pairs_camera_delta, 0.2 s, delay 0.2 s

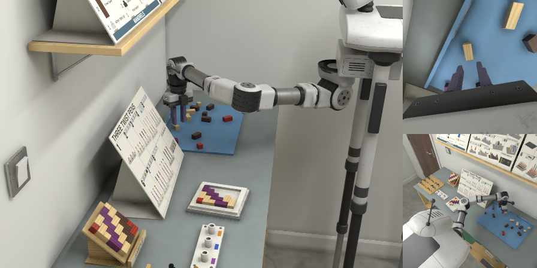R -90 -54 2132, 0 91 42, 79 -25 56, 31. Base. Camera 1780, 1 -90 -43

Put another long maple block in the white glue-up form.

position x=-7 y=-4 z=+10 rotation rx=+0.0 ry=+2.7 rz=+1.3 | base forward=+0 left=+0 turn_left=+0.0
